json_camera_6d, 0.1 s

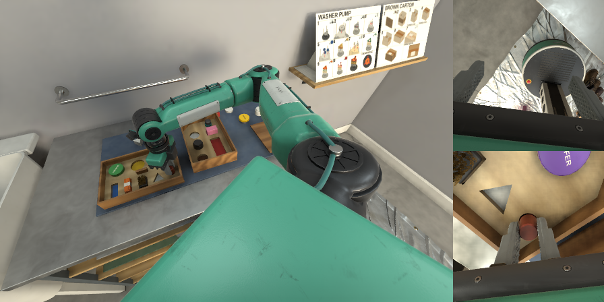R -205 63 616, 1 64 77, 14 -76 63, 22. L -512 189 137, 1 64 77, 64 -59 49, 110. Base. Head -50 50. Camera 566, -1 -64 -77
{"right": {"position": [-0.205, 0.063, 0.616], "rotation": [-0.991, -0.097, 0.097, 0.136, -0.764, 0.631], "gripper": 0.022}, "left": {"position": [-0.512, 0.189, 0.137], "rotation": [-0.765, -0.492, 0.416, 0.644, -0.590, 0.486], "gripper": 0.110}, "base": [0.000, 0.000, 0.000], "head": [-0.870, 0.875]}

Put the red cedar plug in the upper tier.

{"right": {"position": [-0.205, 0.068, 0.621], "rotation": [-0.991, -0.097, 0.097, 0.136, -0.764, 0.631], "gripper": 0.011}, "left": {"position": [-0.512, 0.188, 0.137], "rotation": [-0.765, -0.492, 0.416, 0.644, -0.591, 0.486], "gripper": 0.110}, "base": [0.000, 0.000, 0.000], "head": [-0.870, 0.875]}
